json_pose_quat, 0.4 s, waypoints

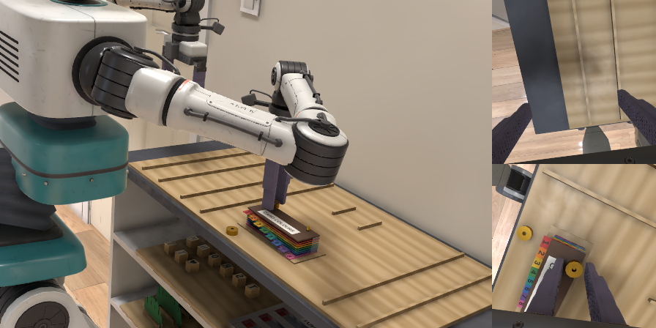R 408 -217 868, 0 0 -100, 96 29 0, 32. L 410 179 953, 0 0 -100, 0 -100 0, 128. Base. Camera -401 -1131 1399, 58 73 -35, 80 -58 11
{"right": {"position": [0.408, -0.217, 0.868], "rotation": [0.001, 0.597, 0.802, -0.001], "gripper": 0.032}, "left": {"position": [0.410, 0.179, 0.953], "rotation": [0.000, 1.000, 0.001, 0.000], "gripper": 0.128}, "base": [0.000, 0.000, 0.000]}

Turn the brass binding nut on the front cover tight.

{"right": {"position": [0.408, -0.217, 0.869], "rotation": [0.001, 0.184, 0.983, -0.001]}}
